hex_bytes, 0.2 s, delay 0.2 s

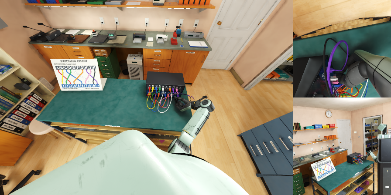R 259 687 519, -64 9 77, -8 98 -18, 0, tips 17 45 148, 21 70 151, 8 54 76, -13 52 67. Base. Head 59 52. Camera 1606, 0 79 62, 100 0 0

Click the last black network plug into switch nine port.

83B7F883980A7F6829FFA800800800800800800800800800800800800800800800800800
